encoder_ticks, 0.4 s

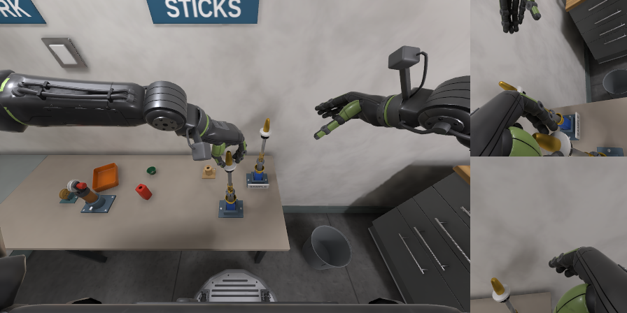R joints 91 80 -75 129 -108 56 -88, 461 -222 404, 23 63 -74, 94 -34 0, 96, tips 15 -12 123, 21 106 124, 4 106 125, -13 107 122, -28 104 102. L joints 110 38 -103 122 85 -47 29, 395 14 321, 3 -2 -100, -49 87 -3, 26, tips 15 -26 124, 23 -67 126, 6 -67 125, -10 -40 66, -22 -39 60. Torso joints 468. Base. Head 0 49. Camera 101 -1 674, 66 0 -75, 0 -100 0
3087,2953,1194,3518,821,2682,1041,96,15,-12,123,21,106,124,4,106,125,-13,107,122,-28,104,102,3301,2484,879,3440,3013,1517,2374,26,15,-26,124,23,-67,126,6,-67,125,-10,-40,66,-22,-39,60,468,0,0,2048,2048,2603

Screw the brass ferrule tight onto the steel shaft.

3087,2953,1194,3518,821,2683,1041,96,15,-12,123,21,106,124,4,106,125,-13,107,122,-28,104,102,3261,2429,948,3509,2793,1280,2856,25,15,-27,124,23,-66,126,6,-66,125,-10,-40,66,-21,-39,60,468,0,0,2048,2049,2602
